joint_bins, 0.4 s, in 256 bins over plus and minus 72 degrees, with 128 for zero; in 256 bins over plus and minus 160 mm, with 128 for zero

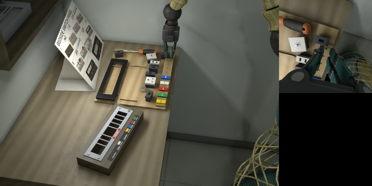R joints 165 35 -50 123 -24 -22 -94, 364 -679 854, 0 0 -100, -86 52 0, 18. Torso joints 584. Base. Camera 1052 649 1868, -28 -70 -65, -93 36 0

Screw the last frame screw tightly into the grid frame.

125 131 130 128 124 132 125 42 128 128 128 128
